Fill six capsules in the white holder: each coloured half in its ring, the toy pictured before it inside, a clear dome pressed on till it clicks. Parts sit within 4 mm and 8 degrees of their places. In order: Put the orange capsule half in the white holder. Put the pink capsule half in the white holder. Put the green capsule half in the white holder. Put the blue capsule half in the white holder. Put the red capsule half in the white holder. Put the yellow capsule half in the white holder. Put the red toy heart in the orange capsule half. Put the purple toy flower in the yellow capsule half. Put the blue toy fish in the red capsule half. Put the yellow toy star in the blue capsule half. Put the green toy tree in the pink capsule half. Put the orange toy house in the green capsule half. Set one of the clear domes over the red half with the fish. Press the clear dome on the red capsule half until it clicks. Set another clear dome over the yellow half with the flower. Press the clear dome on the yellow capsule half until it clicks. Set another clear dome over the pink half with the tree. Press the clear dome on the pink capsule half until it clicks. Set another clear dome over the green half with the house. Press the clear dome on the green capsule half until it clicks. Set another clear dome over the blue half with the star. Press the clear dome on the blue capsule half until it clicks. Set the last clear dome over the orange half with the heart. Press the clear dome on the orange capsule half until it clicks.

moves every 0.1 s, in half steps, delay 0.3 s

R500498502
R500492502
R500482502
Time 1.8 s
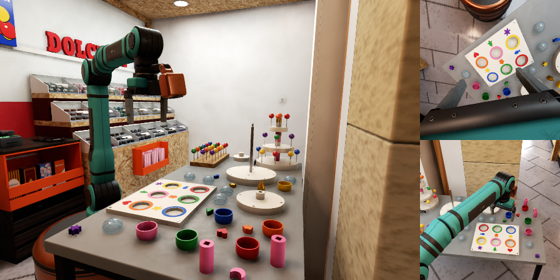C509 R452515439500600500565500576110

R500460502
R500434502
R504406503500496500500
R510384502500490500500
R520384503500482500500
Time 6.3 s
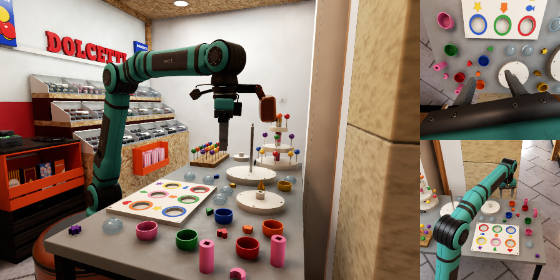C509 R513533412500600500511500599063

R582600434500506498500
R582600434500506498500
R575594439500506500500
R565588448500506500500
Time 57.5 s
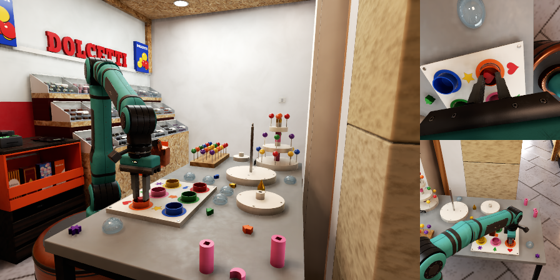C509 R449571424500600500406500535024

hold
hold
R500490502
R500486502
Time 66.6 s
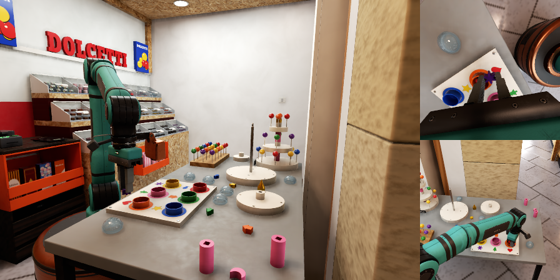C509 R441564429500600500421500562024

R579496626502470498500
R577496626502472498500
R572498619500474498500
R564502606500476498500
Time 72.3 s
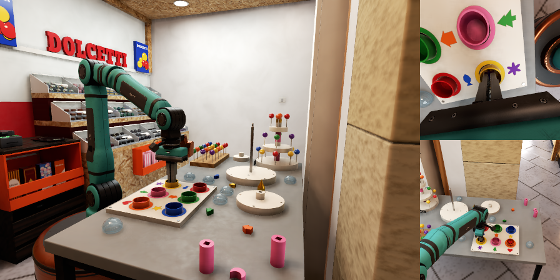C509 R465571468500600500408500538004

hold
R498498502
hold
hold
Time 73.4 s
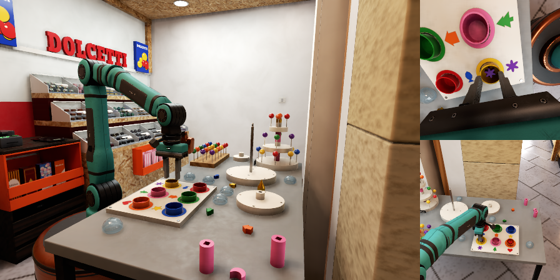C509 R466569469500600500408500539036

R609500591500522500500
R612504595500524498500
R616504596500524498500
R614506596500524498500
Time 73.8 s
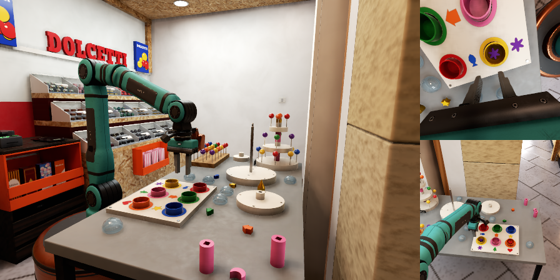C509 R477566477500600500411500546036

R609506589500522498500
R596510580500520498500
R573514561500516498500
R548518542
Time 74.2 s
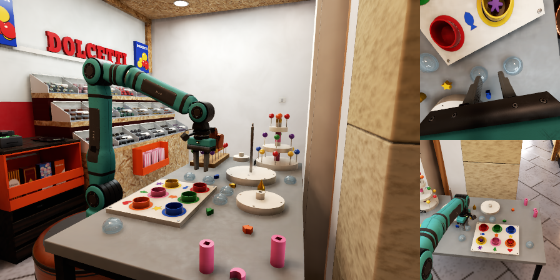C509 R496567493500600499419500558036

R525512522502506498500
hold
hold
hold
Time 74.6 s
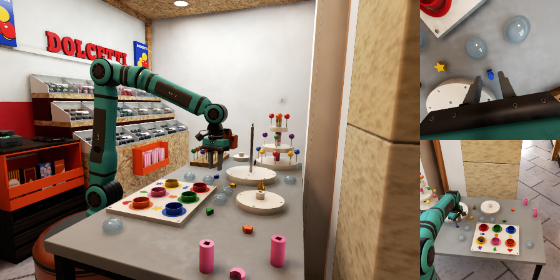C509 R508570502500600499424500565036

hold
R498502502500496500500
R498508502500490500500
R496520501500488500500
R496528499500486500500
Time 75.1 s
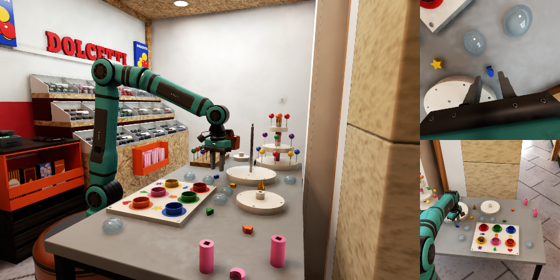C509 R509570503500600500424500565036

R496530499
R498526500
R498518500
R498512500
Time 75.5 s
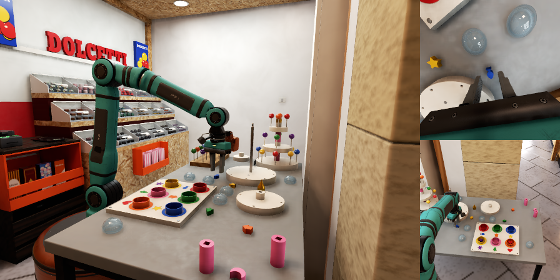C509 R508574503500600500420500561036

hold
R498502500500500500477
hold
hold
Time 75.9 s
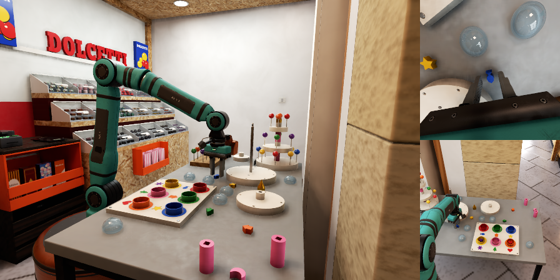C509 R508577503500600500420500559036

hold
R498496502
R498486502
R498472500
R497448495500506498500
R493430491500516498500
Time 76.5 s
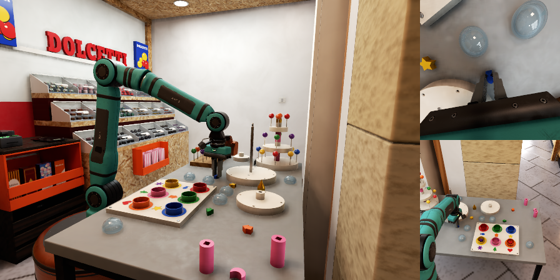C509 R508577503500600500420500559015

R489432480500536500500
R487446469500556500500
R484468461500572500500
R481482454500582500500
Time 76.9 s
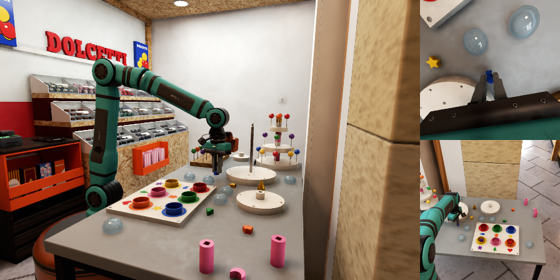C509 R508570503500600500422500563015

R479490454500586500500
R479494452498588500500
R479496452498588500500
R481496452498588500500
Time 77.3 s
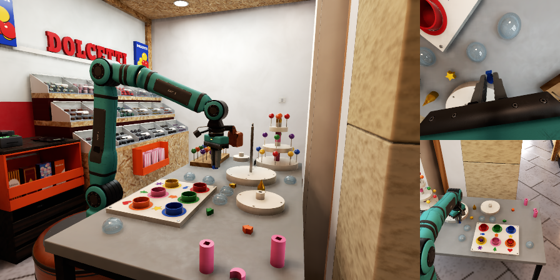C509 R506565497500600500450500587015

R479496452500588500500
R481496452500588500500
R479496452500588500500
R479496452500588500500
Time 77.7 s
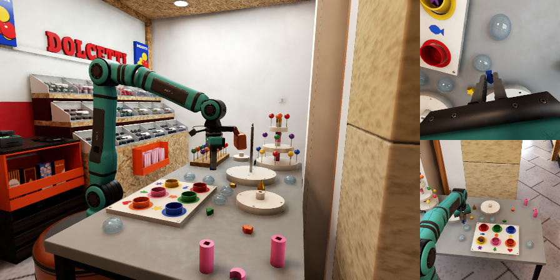C509 R503565490500600500495500600015

R479496452500588500500
R479496452500588500500
R481496452498588500500
R481496452498588502500
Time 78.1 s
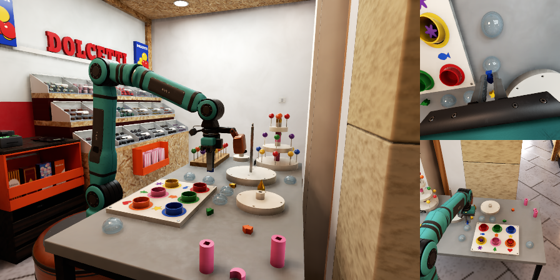C509 R501564482500600500541499591015

R481496452498588502500
R479496452500588500500
R479496452500588500500
R479496452500588500500
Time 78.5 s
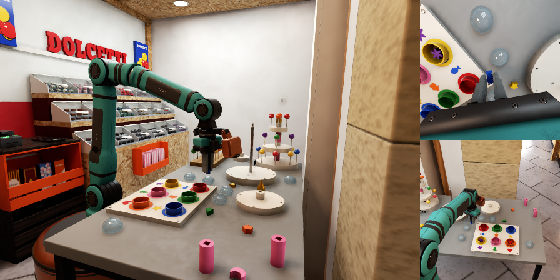C509 R498564475500600500578500563015

R481496452500588500500
R481496452500588500500
R483498455498582500500
R484502461498574500500
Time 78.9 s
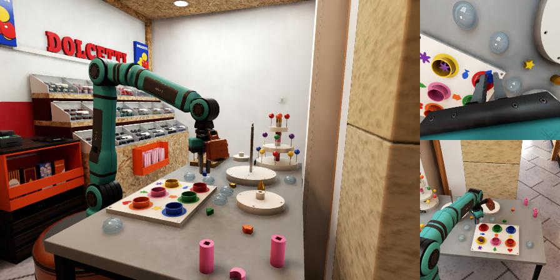C509 R495564467500600500598500521015

R487508469500556502500
R491512480500538500500
R494510489
hold
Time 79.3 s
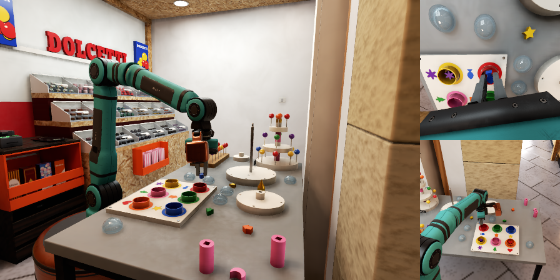C509 R493564461500600500598500482015

hold
hold
hold
R498506502
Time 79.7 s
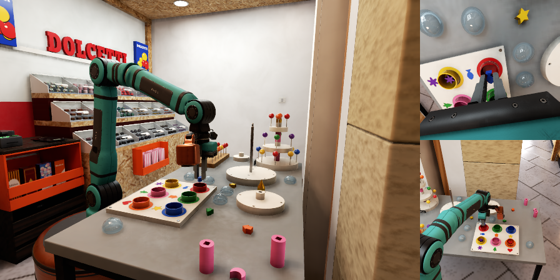C509 R492566458500600500594500466015

R498516502500502500500
R498530500
R500540500
R500540500
R498532502
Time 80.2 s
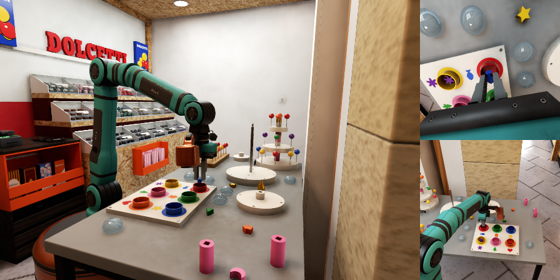C509 R492568458500600500594500465015

R498520502
R498512502
hold
R498502500500500500504
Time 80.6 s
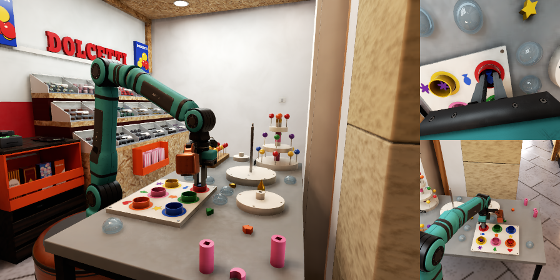C509 R492573458500600500594500465015

hold
R498496500
R500488502
R500478502
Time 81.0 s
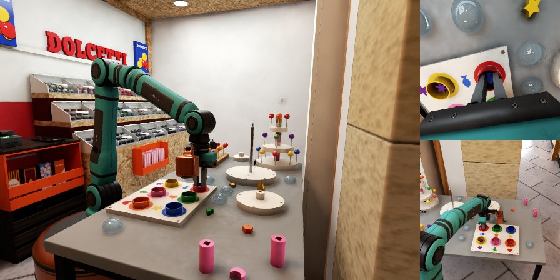C509 R492575458500600500594500465019

R500470502
R498468500
R498474500
hold
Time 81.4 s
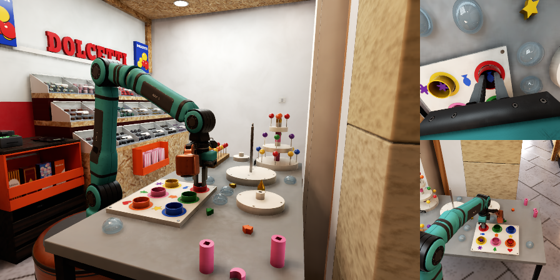C509 R492573458500600500594500465019

hold
hold
hold
R504490503500498500500
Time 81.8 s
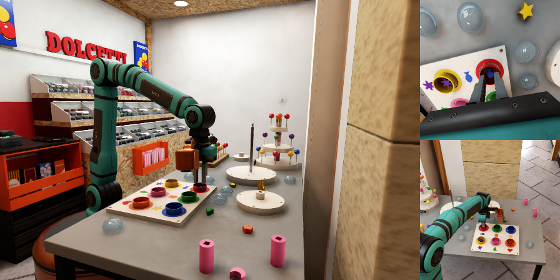C509 R492570458500600500594500465019

R509482508500494500500
R530478517500486500500
R550482528500476500520
R576490541500466500500
R593498550500458500500
R603504555500454500500
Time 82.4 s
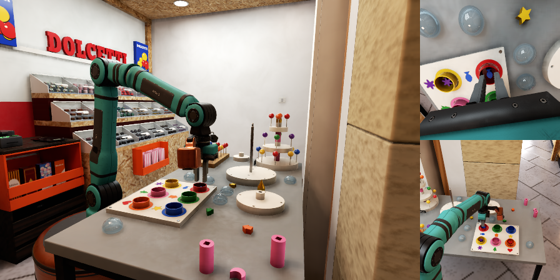C509 R493568459500600500594500467019

R604506555500454500500
R599508554500456500500
R588510547500462498500
R565512537500470498500
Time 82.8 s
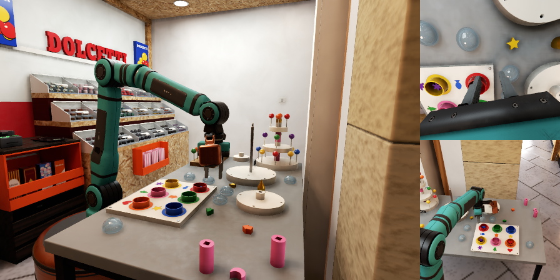C509 R508567467500600500599500490039

R543512523500480498500
R522508514
hold
hold
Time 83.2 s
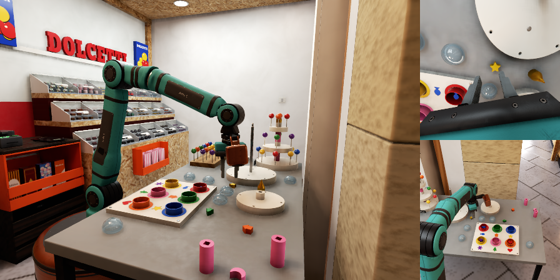C509 R521569474500600500600500510039

hold
hold
R498508500500496500500
R498518500500492500500
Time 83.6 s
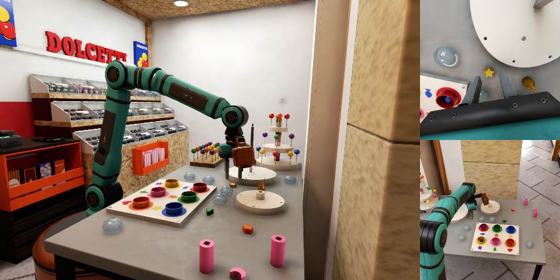C509 R523570475500600500599500513039

R498528500500490500500
R498530500
R496526499
R496518499
hold
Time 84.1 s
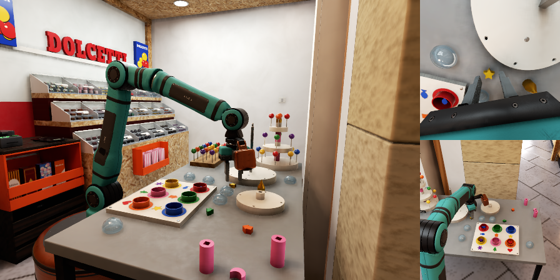C509 R523574475500600500599500517039

R498502500500500500484
hold
hold
hold
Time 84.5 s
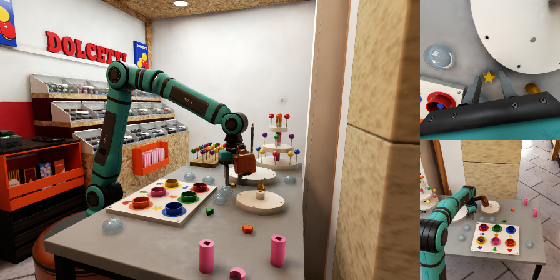C509 R523577475500600500598500517033

R498496500
R498486500
R498472500
R496444499
R493416495
R486388488
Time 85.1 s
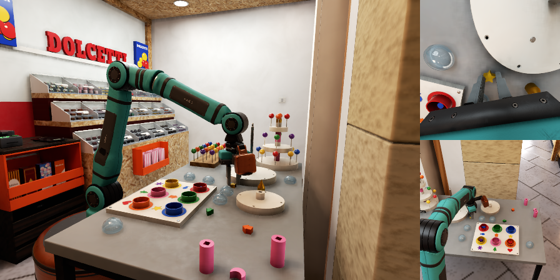C509 R523576475500600500598500517025

R478372474500498498500
R463378455500496500500
R446396434500494500500
R431432414500494500500
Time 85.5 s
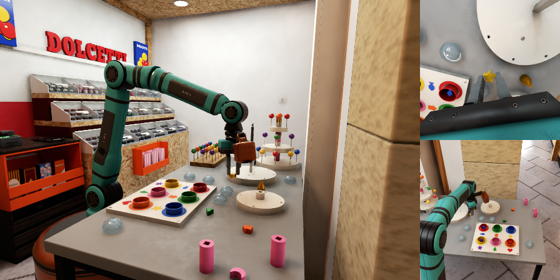C509 R522561473500600500598500517025

R417466397500492500500
R410492390500488500500
R409508388500482500500
R410514390500474500500
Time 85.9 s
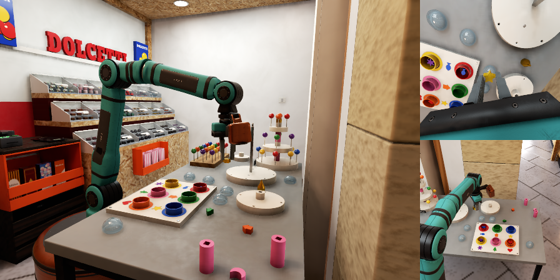C509 R513549462500600500598500521025

R412518393500466500500
R414518395498460500500
R417516399498454500500
R421516402498450500500
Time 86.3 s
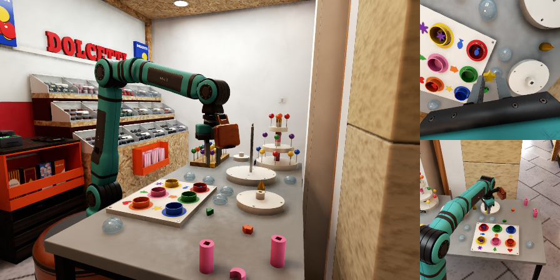C509 R500550445500600501595499532025

R424516407498446502500
R426520409498446502500
R429528414498446502500
R439542425500454500500
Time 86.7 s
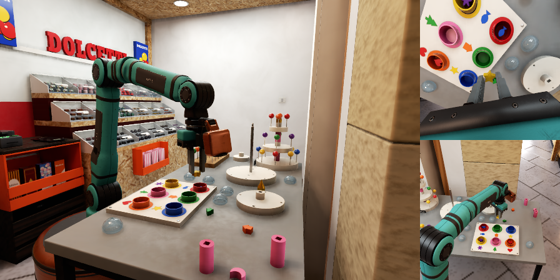C509 R488553429501600500584499555025

R451558441500462500500
R468558462500476500500
R481550481
R491530492
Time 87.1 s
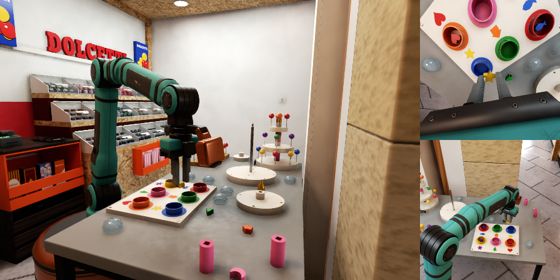C509 R478559417500600500567500575025

hold
hold
hold
R500498502
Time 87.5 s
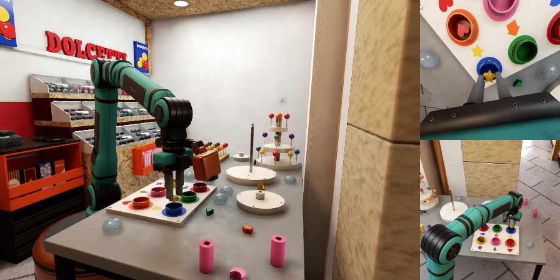C509 R476566414500600500562500578025

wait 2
R500498502500498500500
R500502502
R500512500500500500500
R500520500
R500524500
R500522500
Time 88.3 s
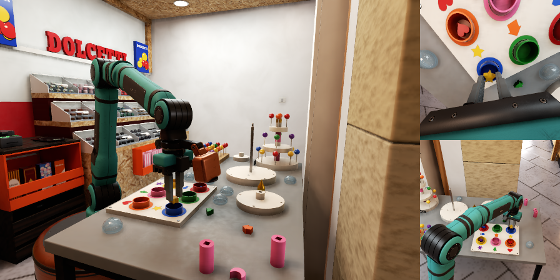C509 R476566414500600500562500579025

R500516502
R500510502
hold
R500502502500500500508
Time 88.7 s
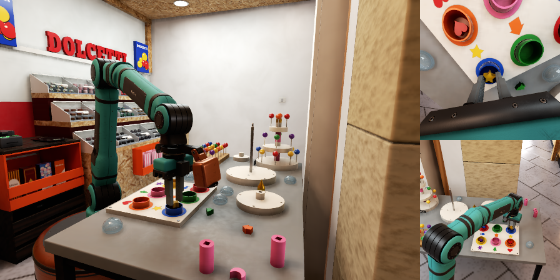C509 R476570414500600500562500578025

hold
hold
hold
R500494502
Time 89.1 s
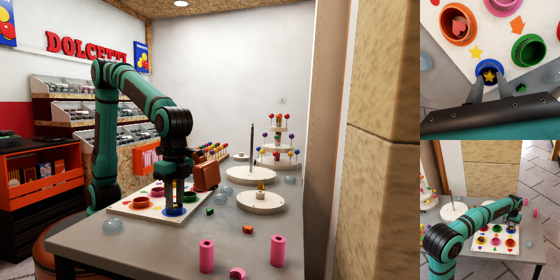C509 R476571414500600500562500578033

R500486502
R500484502
hold
hold
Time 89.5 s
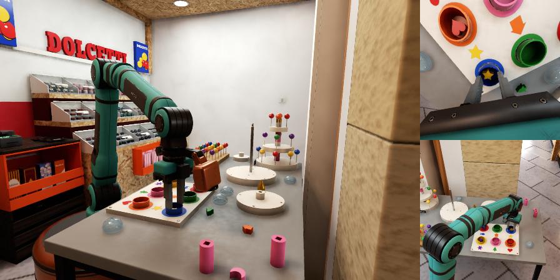C509 R476571414500600500562500578033

hold
hold
R496502497
R493506493500500500474
